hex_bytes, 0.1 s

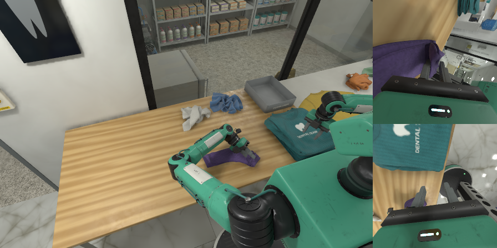R 602 769 616, 0 100 -1, 62 -1 -79, 48. L 343 950 595, 70 49 -52, 40 -87 -28, 23. Base. Camera 990, -2 74 67, 100 2 0

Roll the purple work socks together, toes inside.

8008008008008008008F37FF8017DA800800800CAD800800800
